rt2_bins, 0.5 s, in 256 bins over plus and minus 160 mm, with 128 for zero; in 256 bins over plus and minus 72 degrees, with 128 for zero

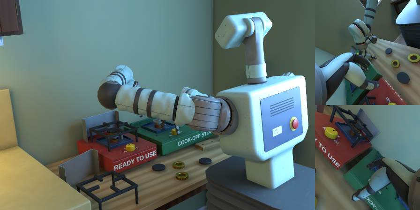R 528 -27 134, 3 1 -100, 99 10 3, 81, tips 13 -8 104, 20 86 105, 5 87 105. L 515 112 254, -1 -3 -100, 13 99 -3, 50, tips 13 -8 104, 20 -71 105, 6 -71 106. Base. Camera -661 1021 724, 74 -61 -28, -64 -76 -4

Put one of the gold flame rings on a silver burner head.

0 61 159 91 128 128 119 0 128 128 128 128 128 128 128 128 128 128 128 128 128 128 128 97 128 128 128 128 128 128 128 128 128 128 128 128
